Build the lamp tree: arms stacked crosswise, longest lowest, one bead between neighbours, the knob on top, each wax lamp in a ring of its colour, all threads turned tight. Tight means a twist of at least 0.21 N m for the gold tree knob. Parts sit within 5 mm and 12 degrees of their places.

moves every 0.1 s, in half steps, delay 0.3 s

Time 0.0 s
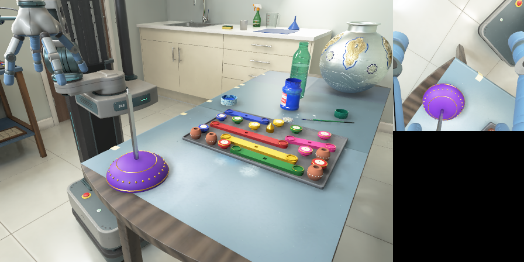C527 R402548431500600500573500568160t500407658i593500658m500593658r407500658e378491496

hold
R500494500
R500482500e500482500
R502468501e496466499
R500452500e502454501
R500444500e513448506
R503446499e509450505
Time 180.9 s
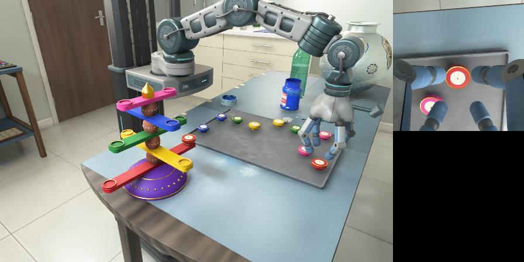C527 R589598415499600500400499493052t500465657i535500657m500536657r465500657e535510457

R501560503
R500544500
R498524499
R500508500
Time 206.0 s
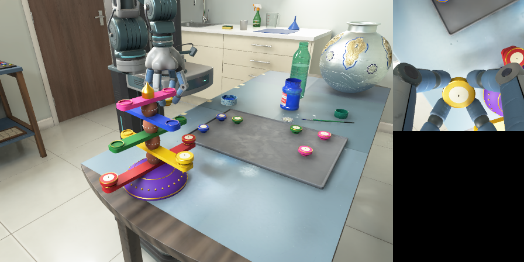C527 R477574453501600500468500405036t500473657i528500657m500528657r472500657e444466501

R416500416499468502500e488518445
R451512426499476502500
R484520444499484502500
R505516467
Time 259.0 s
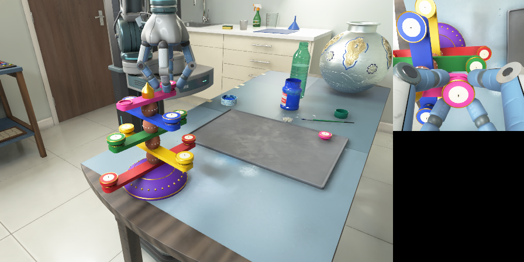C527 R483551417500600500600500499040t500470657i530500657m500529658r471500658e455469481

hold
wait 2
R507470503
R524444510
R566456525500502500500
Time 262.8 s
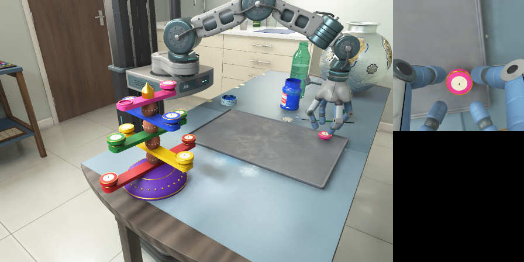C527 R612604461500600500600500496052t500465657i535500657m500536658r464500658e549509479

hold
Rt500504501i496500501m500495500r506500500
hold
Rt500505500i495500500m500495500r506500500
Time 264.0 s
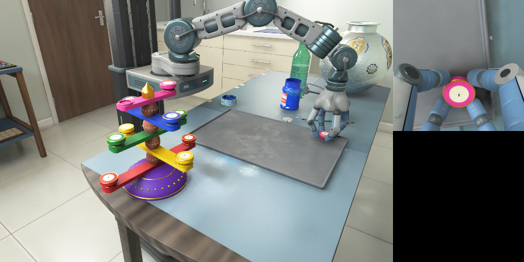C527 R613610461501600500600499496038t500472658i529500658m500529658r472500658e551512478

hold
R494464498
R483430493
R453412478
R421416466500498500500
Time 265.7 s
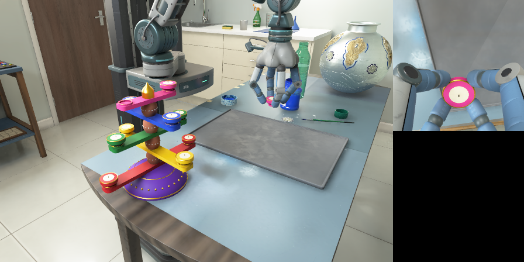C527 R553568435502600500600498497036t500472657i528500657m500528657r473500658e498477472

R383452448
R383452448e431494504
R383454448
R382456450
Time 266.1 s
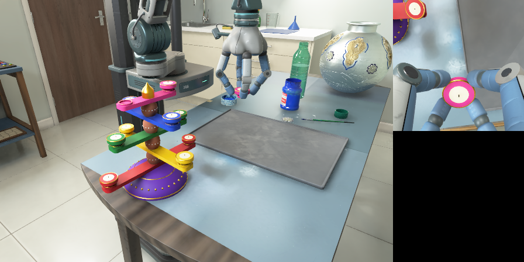C527 R528557424501600500600499498036t500472657i528500657m500528657r473500658e481473474

R383456448
R383458448
R381460447
R381464447
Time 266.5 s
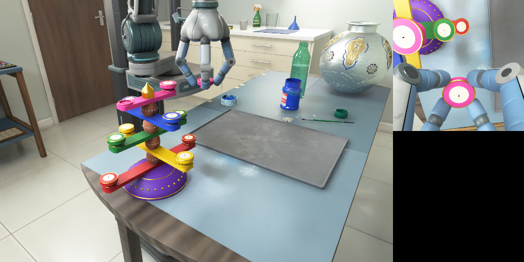C527 R503547413501600500600499498036t500472657i528500657m500528657r473500658e467471474

R382470445
R386480447499498502500
R411502459
R442520474
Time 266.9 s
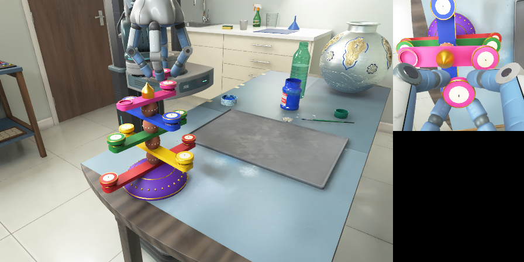C527 R481540403501600501600499498036t500472657i528500657m500528657r473500658e458472472

R473518487
R492506494e491508496
Re494506498
hold
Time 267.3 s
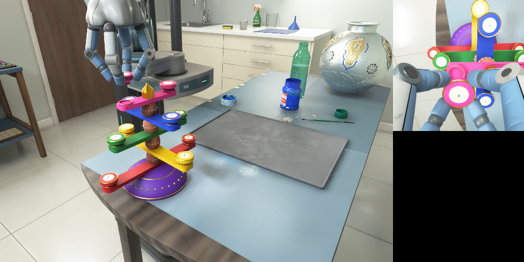C527 R460540394501600501600500499036t500472657i528500657m500528657r473500658e453475466

hold
hold
R502528501
R504554502
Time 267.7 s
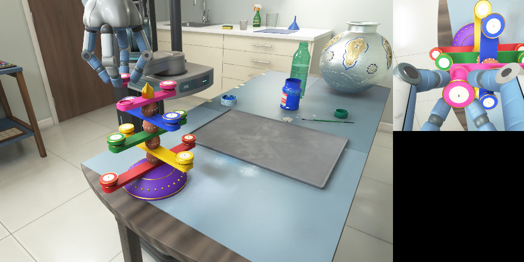C527 R460540394500600500600500499036t500472657i528500657m500528657r473500658e451476465

R502554501501500498500
R499538502
R497520501
hold
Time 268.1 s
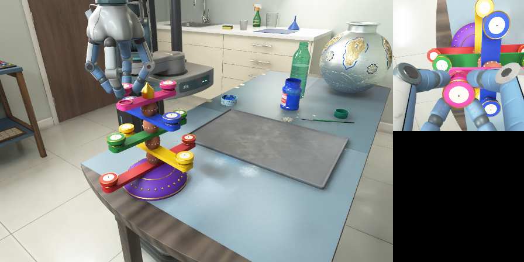C527 R461548394500600501600500499036t500472657i528500657m500528657r473500658e451476465

hold
Rt500505498i491500496m500491496r510500496
Rt500502500i497500499m500497499r503500499
Rt500499500i501500500m500501500r499500500
Rt500497500i503500500m500503500r497500500
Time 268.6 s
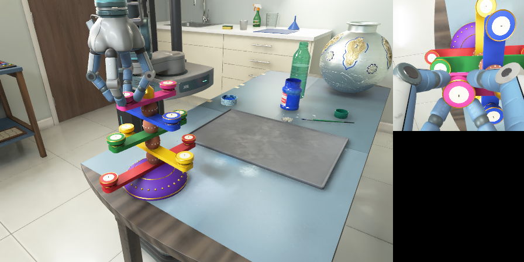C527 R460551394501600500600499499037t500472657i529500657m500528657r472500657e451477465

Rt500495500i505500500m500505500r495500500
Rt500493500i506500500m500507500r492500500
Rt500495500m500505500r494500500
Ri502500500m500502500r497500500
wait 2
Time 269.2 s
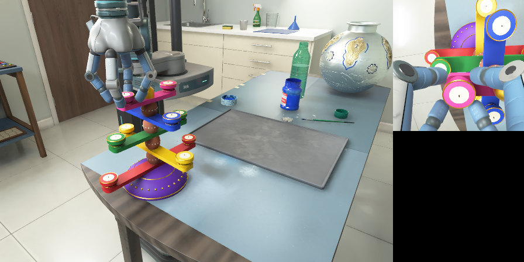C527 R460551394501600501600499499047t500467657i533500657m500533657r468500658e451477465

R501470503
R499438508t500494500i506500500m500506500r494500500
R492422536t500488500i512500500m500512500r488500500
R481424568t500495500i506500500m500506500r495500500
R472440594t500487500i514500500m500514500r486500500
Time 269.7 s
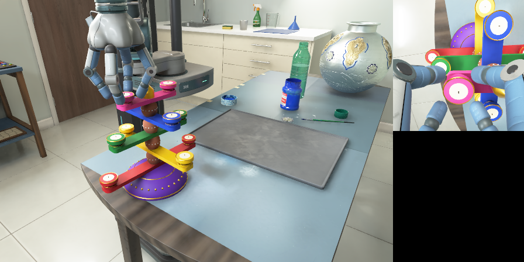C527 R460547394501600500600499499052t500464657i536500657m500536657r464500658e451476465

R466460609499498502500t500485500i516500500m500516500r484500500
R457478614
R453486610
R454492585
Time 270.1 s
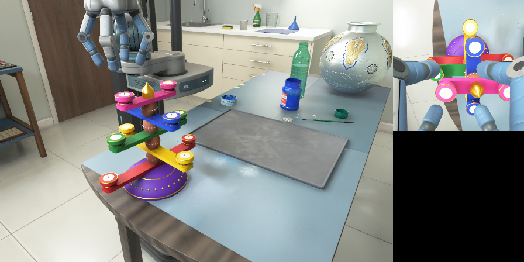C527 R456533409501600500600499499077t500451657i548500658m500548657r452500658e448470478

R461498558
R477502530
hold
hold
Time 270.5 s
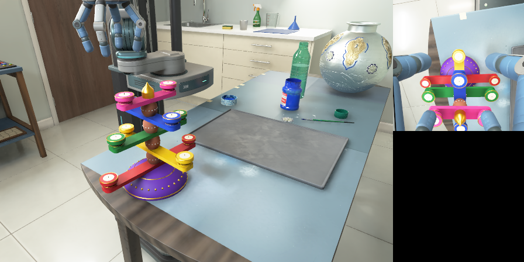C527 R447530430500600499600500500099t500441657i559500658m500559657r441500658e442466501

hold
hold
hold
hold
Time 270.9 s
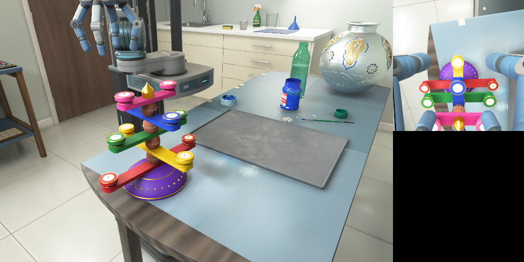C527 R445530432500600500600500500099t500441657i559500658m500559657r441500658e441466504

hold
hold
hold
hold
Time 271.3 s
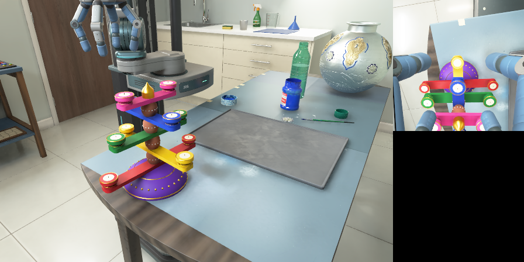C527 R445530432500600500600500500099t500441657i559500658m500559657r441500658e441466504

hold
hold
hold
hold
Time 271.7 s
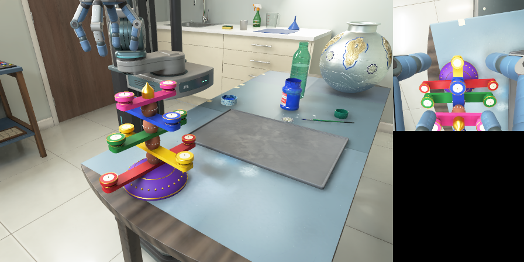C527 R445530432500600500600500500099t500441657i559500658m500559657r441500658e441466504

done
